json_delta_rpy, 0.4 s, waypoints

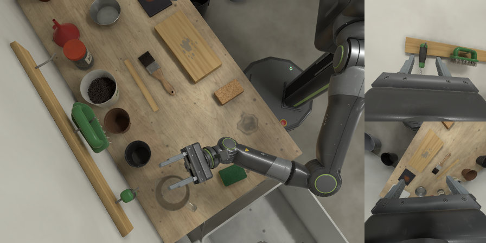R 606 109 440, 0 0 -100, 0 100 0, 110. L 525 645 336, 76 53 38, 56 -83 4, 56. Camera 484 634 1136, 4 -18 -98, -98 -20 0

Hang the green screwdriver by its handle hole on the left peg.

{"done": true}
